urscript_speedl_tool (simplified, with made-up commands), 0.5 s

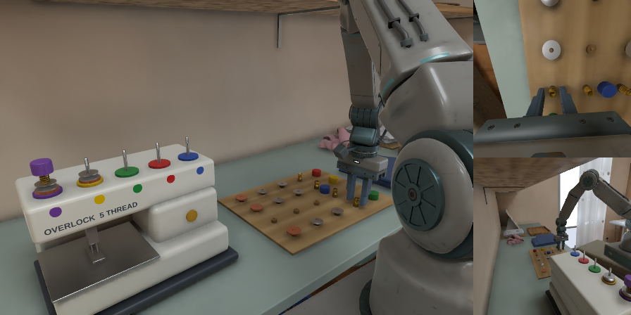R 308 385 748, -1 100 0, -62 -1 79, 28. Base. Camera 418, -1 34 94, 100 2 0

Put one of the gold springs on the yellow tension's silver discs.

speedl(in_tool([0.001, 0.000, 0.002, 0.01, -0.02, 0.00]), a=5)
rq_move(239)
set_base([0.000, 0.000, 0.000])
